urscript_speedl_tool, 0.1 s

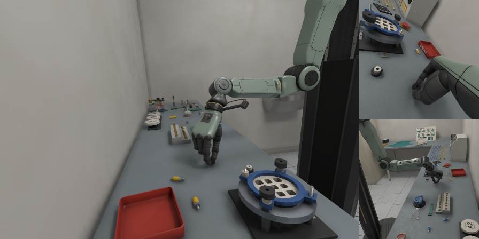R 86 290 540, 1 100 0, -64 1 -77, 9, tips 20 36 148, 21 75 150, 8 54 76, -13 52 67. Camera 317, -2 25 97, 100 8 0

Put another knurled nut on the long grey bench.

speedl(in_tool([-0.003, 0.000, 0.013, 0.00, 0.00, 0.00]), a=5)
rq_move(255)
set_thumb([0.000, -0.050, 0.010])
set_index([-0.005, 0.055, 0.015])
set_middle([0.000, 0.000, 0.000])
set_ring([0.000, 0.000, 0.000])
